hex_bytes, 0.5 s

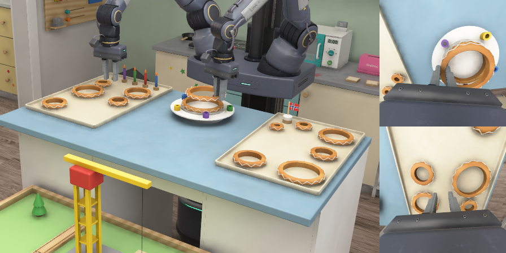R -256 623 1916, 2 100 2, -91 1 41, 27. L 126 612 1731, 0 100 0, -71 0 71, 12. Base. Camera 704, 2 39 92, 100 -5 0

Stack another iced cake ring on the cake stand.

8589B79507F9829753C0C81387789C800800800E68800800800
